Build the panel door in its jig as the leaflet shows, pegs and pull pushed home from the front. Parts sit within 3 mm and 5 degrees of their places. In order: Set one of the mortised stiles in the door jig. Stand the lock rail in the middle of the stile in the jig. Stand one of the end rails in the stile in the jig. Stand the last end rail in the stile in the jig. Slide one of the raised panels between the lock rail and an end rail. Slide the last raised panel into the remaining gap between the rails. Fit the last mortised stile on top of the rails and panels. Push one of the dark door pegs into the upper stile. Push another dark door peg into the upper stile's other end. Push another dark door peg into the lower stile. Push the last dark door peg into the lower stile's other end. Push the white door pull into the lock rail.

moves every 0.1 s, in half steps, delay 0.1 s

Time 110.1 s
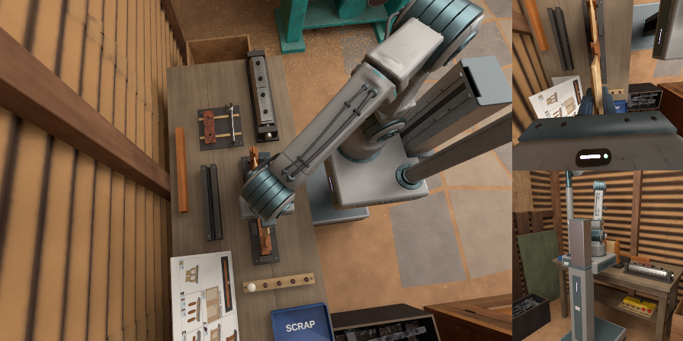C574 R507668270500600500599500513016e569583328

R500538502
R500536500
R502522500
Re492502505
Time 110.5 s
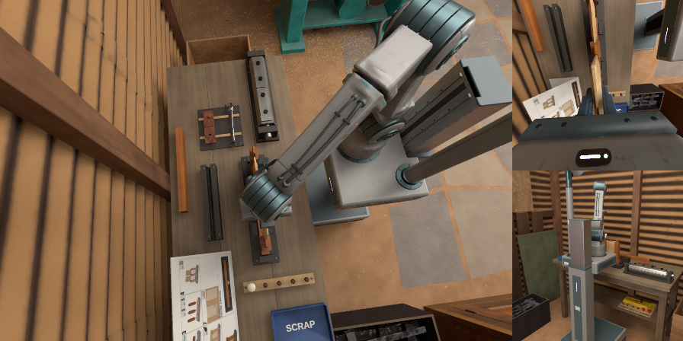C574 R507676270500600500599500513016e566584327

hold
R498498502
hold
hold
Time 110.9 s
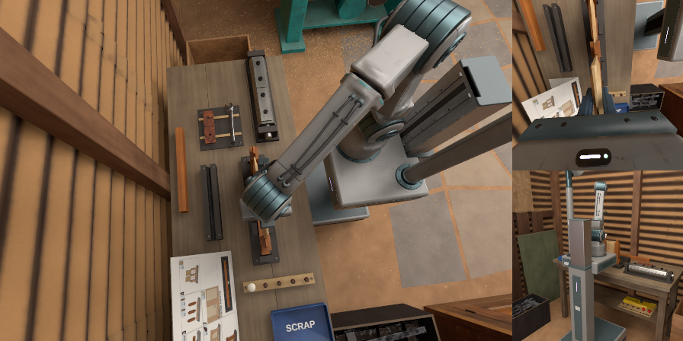C574 R507676270500600500599500513016e565584328

hold
R500534500
R500570500
R500596500
R500600500
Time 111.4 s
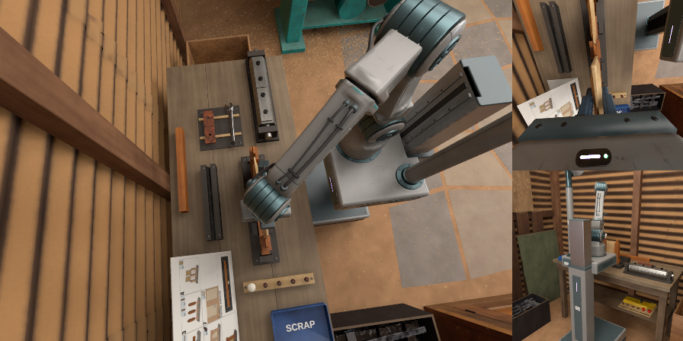C574 R507683270500600500599500513016e562585327

R500604500
R500602500
R500592500
R500576500
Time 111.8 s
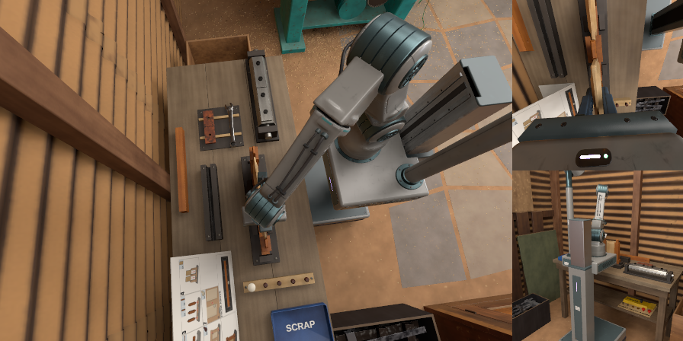C574 R507707270500600501599500513016e550591320

R500556500
R500542500
R500522500
hold
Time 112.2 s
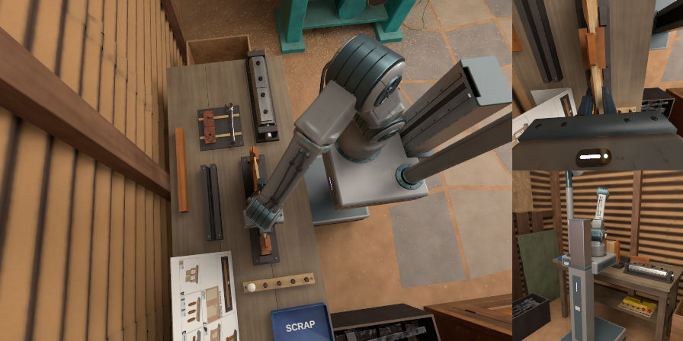C574 R507718270500600500599500513016e545595316

hold
R500504500500500500524
hold
hold
